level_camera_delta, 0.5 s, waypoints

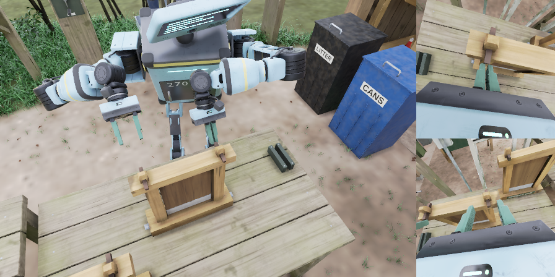R -245 613 499, 31 57 -76, -93 0 -38, 50. L 11 705 565, 20 85 -49, -93 0 -37, 5. Base. Camera 1071, -1 78 63, 100 1 0

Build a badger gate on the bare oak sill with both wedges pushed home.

R500500500500500500500 L485467536498500500565
